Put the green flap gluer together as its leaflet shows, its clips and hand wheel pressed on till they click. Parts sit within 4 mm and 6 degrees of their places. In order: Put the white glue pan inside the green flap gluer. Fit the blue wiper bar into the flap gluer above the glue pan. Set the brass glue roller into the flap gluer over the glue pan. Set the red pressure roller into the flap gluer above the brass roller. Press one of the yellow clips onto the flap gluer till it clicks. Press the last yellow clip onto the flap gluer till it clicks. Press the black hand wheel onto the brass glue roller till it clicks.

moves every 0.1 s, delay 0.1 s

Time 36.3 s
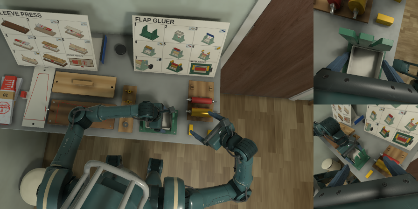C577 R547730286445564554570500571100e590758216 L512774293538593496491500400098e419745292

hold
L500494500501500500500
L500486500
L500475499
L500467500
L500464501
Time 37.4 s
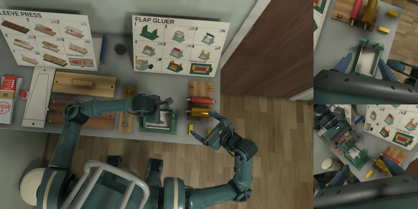C577 R547730286445564554570500571100e590758216 L507752300537593505502505400073e419732295

L473500535508482500460
L473500536508483500461
L473500536507483500500e481500501
L472500536507482500500e482501500
L472499535507482500500e482501499
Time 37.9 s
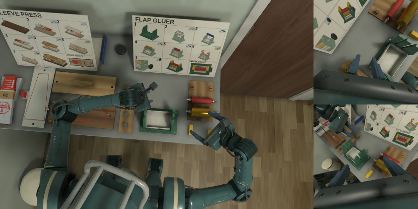C577 R547730286445564554570500571100e590758216 L493752319532590529534518408028e407730296

L472500534508483500500
L472502534508483500500
L472501535508482500500
L472501534507482500500
L472503533507483500500
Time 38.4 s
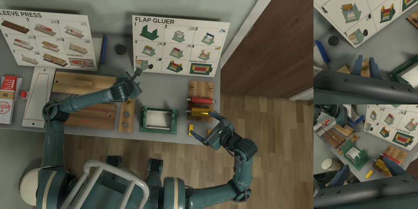C577 R547730286445564554570500571100e589758216 L477752338519584551563530428021e398730295

L472504534508483500500
L471504534508482500500
L471505533507482500500
L471505533507483500500
L471506533508483500500
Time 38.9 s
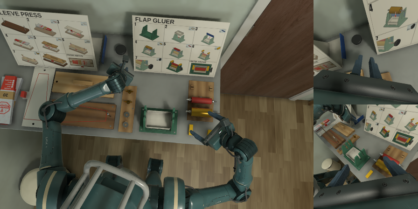C577 R547730286445564554570500571100e589758216 L462754357500577564582537456021e394731295

L471506532508482500500
L471505531507482500500
L471505531507483500500
L473507530507484500500e508496502
L475509527507486500500e506490502
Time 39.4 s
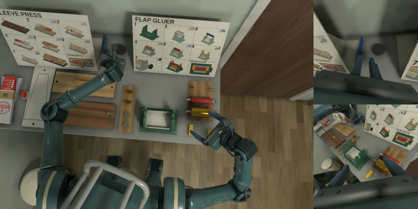C577 R547730286445564554570500571100e589758216 L446757374477567570591540491021e396732295

L481510520505491500500e503492501
L488510511502496500500e502497501
L495508505
hold
L500501500
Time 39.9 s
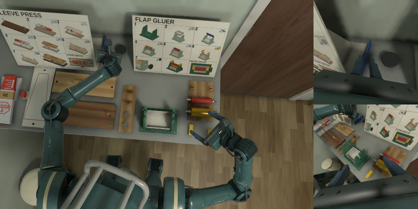C577 R547730286445564554570500571100e590758216 L439762382468563571591541504021e398729295

hold
hold
hold
L498506502
L495512504500501500500
L493517507
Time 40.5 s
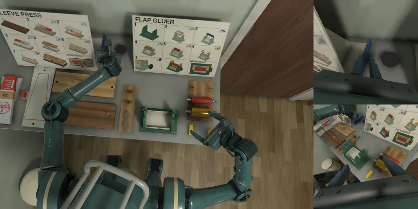C577 R547730286445564554570500571100e590758216 L438764383469564571591541504021e398729295

L492519508500501500500
L492518507
L493516506
L498510504
L503504501
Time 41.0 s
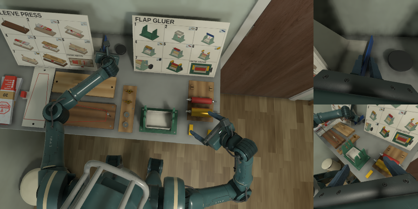C577 R547730286445564554570500571100e590758216 L434773386470564571591541503021e397734295

L503501500
hold
hold
L501500500500501500479
hold
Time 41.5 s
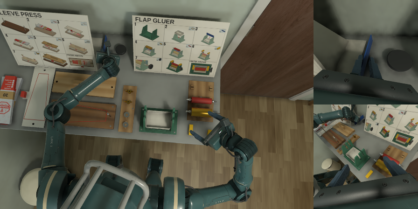C577 R547730286445564554570500571100e590758216 L435774387470564571591541502021e398734295

L500500500500500500500
hold
hold
hold
hold
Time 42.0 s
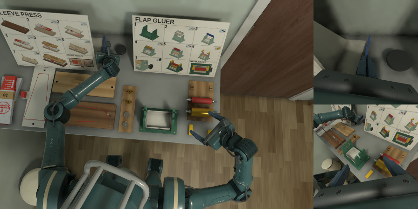C577 R547730286445564554570500571100e590758216 L435774387470564571591541502003e398734295

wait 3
L503494500
L506486498
L511478491499504499500
L514475482498509498500
L512479474497513497500
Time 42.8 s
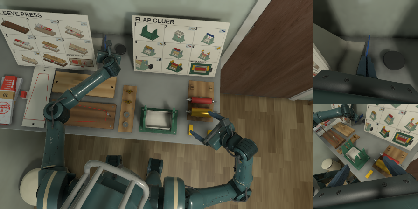C577 R547730286445564554570500571100e590758216 L438768385472564571592540500003e397732295

L510485467497516497500
L509488464496517497500
L510489462496518496500
L511489463496518496500
L513490463496518497500
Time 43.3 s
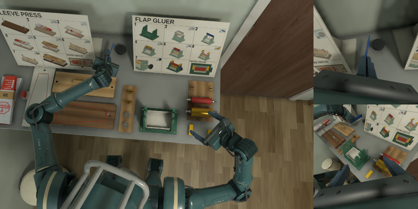C577 R547730286445564554570500571100e590758216 L444759367497569572589534471003e380729291

L516490465496518497500
L518490467495517496500
L521490467495518496500
L523491468496518496500
L527492470496518496500
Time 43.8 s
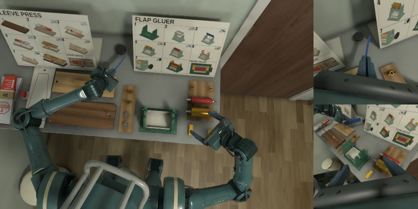C577 R547730286445564554570500571100e590758216 L453753348525573563576526441003e370728287

L529493472496517497500
L531493473496517497500e505497503
L533492472497518496500
L533492472497518496500
L532493473496517497500
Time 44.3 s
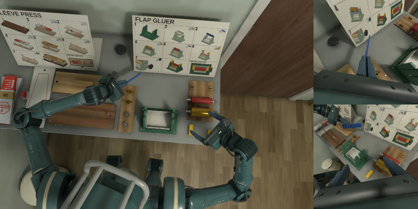C577 R547730286445564554570500571100e590758216 L469749332548575546554516417003e372727288

L533492473496518497500
L532492473496518496500
L531493473496517496500
L531493472496517496500
L532492472496517496500
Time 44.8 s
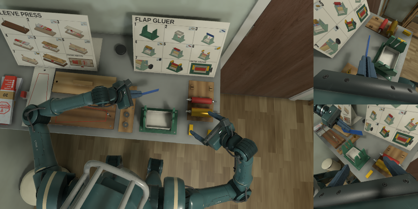C577 R547730286445564554570500571100e590758216 L486745317564574522524507403003e381728291

L531492473496517497500
L527494475497516497500
L522497479498513497500
L514504487498508498500
L507509494499504499500
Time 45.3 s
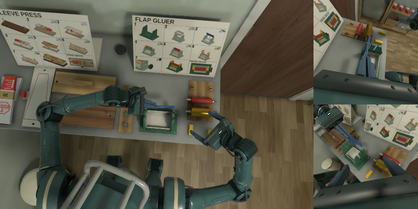C577 R547730286445564554570500571100e590758216 L502742303571570497494501400003e393730294

L502507498
hold
L499501500
hold
hold
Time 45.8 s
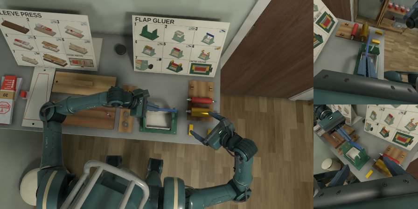C577 R547730286445564554570500571100e590758216 L503744301572569493491500400003e394732294

hold
L500504500500500499500
L499507500
L499509499500500499500
L500510499
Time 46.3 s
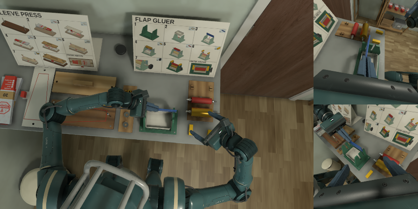C577 R547730286445564554570500571100e590758216 L503746301573569494491500400003e393734294

L500517500
L500523500
L500527500
L500526500
L500520500
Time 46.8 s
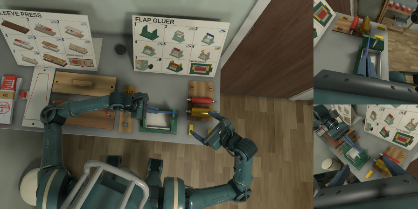C577 R547730286445564554570500571100e590758216 L503757301573568493491500400003e392740293

L500512500
L499506500
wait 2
L500500500500500500500
hold
R500500500
hold
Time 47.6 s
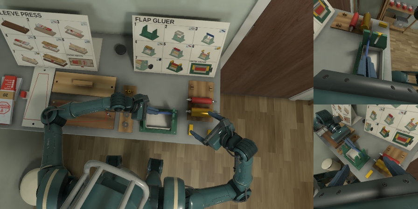C577 R547730286445564554570500571100e590758216 L503761301573568494491501400003e391742292

L500500501500500500513
hold
L500500500
hold
hold
hold
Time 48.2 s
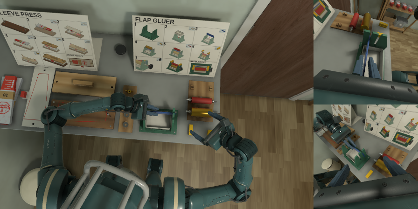C577 R547730286445564554570500571100e590758216 L503761301573568494491501400016e391742292

L498495500499500500500
L496489500
L494477501
L494466501
L496459500
L498458500
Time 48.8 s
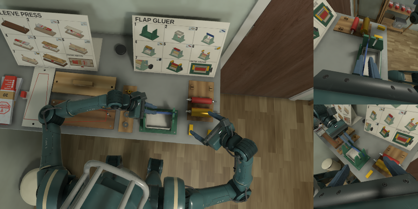C577 R547730286445564554570500571100e590758216 L501752302573568493491500400016e390738293

L500468500
L500479500
L500491500
hold
L500500500
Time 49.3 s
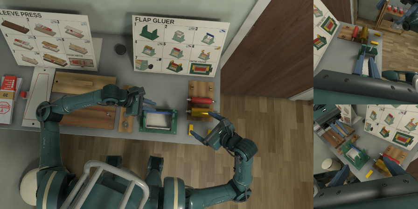C577 R547730286445564554570500571100e590758216 L500737302573568493491500400016e392730294

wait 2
B498497498
B495492494
B492486489
B489481485
B487477481
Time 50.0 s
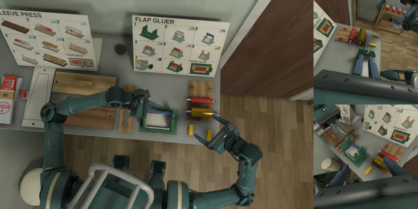C577 R553730281447565555572500570100e593758212 L506737298573568492488500401016e397730293

B484473478
B482469475
B480466474
B479465473
L500500500 B479465472
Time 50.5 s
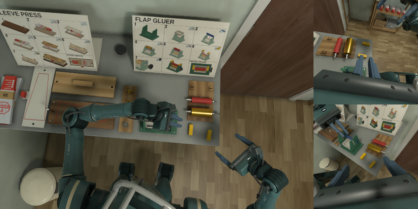C577 R575730261452564559578500563100e608758190 L530737282571568485480500402016e419730288

B479465472
B480466473
B481468475
B483471477
B485475480
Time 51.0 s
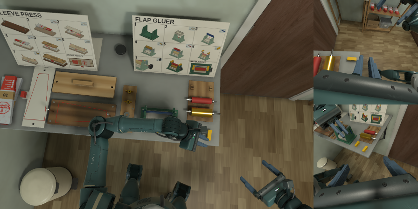C577 R598730236458564564584500555100e623758162 L556737262569568478470500405016e446730279

B488479483
B491484487
B494490491
B497495496
hold
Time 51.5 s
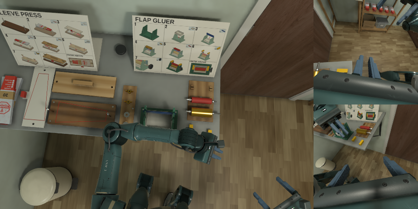C577 R608730223461564566586500550100e630758146 L567737251568568474465500406016e460730273

hold
hold
hold
L499503505502499502540
L498506512503497505500
L497508518505496508500
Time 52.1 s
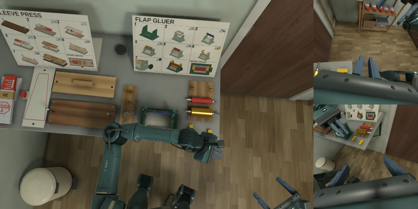C577 R608730223461564566586500550100e631758145 L567737252568569475465501406016e461729273

L496510522507495510500
L495513526508494511500
L494514529509493513500
L493515531510493514500
L493514530510493513500
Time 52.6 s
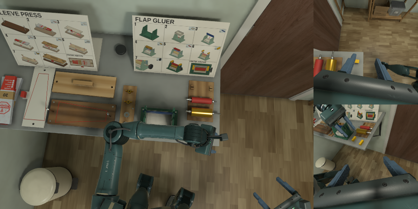C577 R608730223461564566586500550100e631758145 L564744265555583492474507404056e463723273

L493513530510493513500
L493513531510493513500
L493513531510493514500
L493513530510492513500
L493513530510492513500
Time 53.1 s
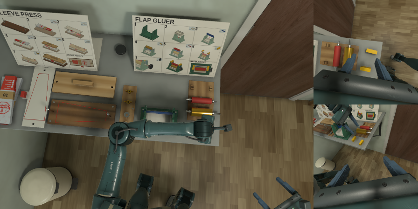C577 R608730223461564566586500550100e631758145 L561751282531594514484520403056e470716271

L493513530509493513500
L494514528508494512500
L495516526508495511500
L496516519506496507500
L499513510
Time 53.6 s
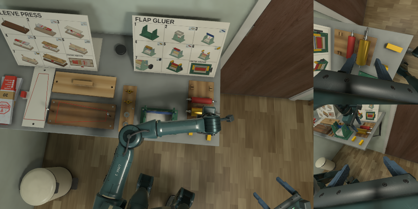C577 R608730223461564566586500550100e631758145 L557759297506595532490532406056e480714269

L500507504
L500503501500500500500
L500501500
L500501500
hold
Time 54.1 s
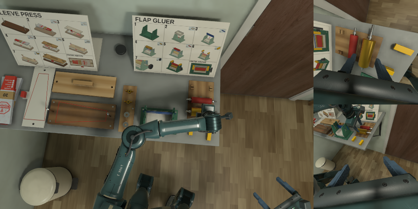C577 R608730223461564566586500550100e631758145 L557763300504594534491534407056e481715268

hold
hold
L501506502500500501500
L502513504
L502519505500499501500
L501520506
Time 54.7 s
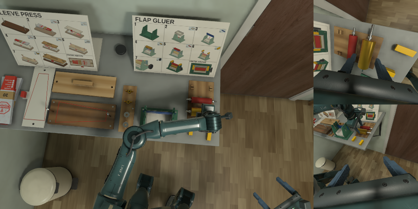C577 R608730223461564566586500550100e631758145 L557766301503594534490534407056e482716268

L501518506
L500513505
L500508503
hold
hold
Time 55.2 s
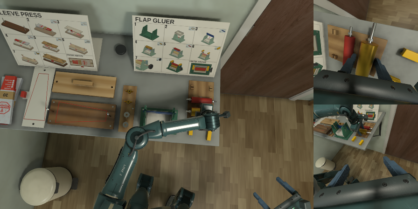C577 R608730223461564566586500550100e631758145 L558774304502594534491534406056e483721268

L500499499500500500478
hold
hold
hold
hold
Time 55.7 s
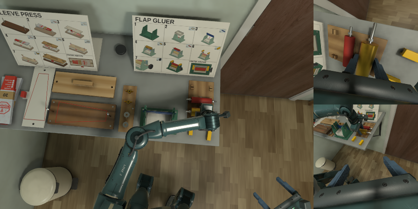C577 R608730223461564566586500550100e631758145 L558774303502594534491534406043e483721268

hold
L500493500
L499484500501500500500
L493470499503500499500
L485461497505500499500
L474458496508500499500
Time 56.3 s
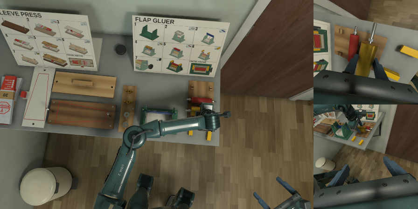C577 R608730223461564566586500550100e631758145 L556765303503593537491537407043e481717268

L466460495510500499500
L461462494512500499500
L459464493512499499500
L456470493513499499500
L453478492513500499500
